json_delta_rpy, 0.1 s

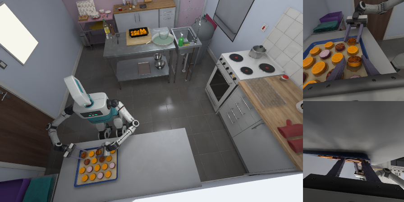R 492 -121 825, 35 83 -43, -92 39 0, 65. L 489 14 825, 1 -84 -54, -100 -1 0, 64. Base. Camera 832 592 2138, -55 3 -83, 14 99 -5

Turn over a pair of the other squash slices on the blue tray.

{"right": {"position": {"x": 0.0, "y": -0.2, "z": 0.7}, "grip": 0.50}, "left": {"position": {"x": -0.2, "y": 0.2, "z": 1.2}}}
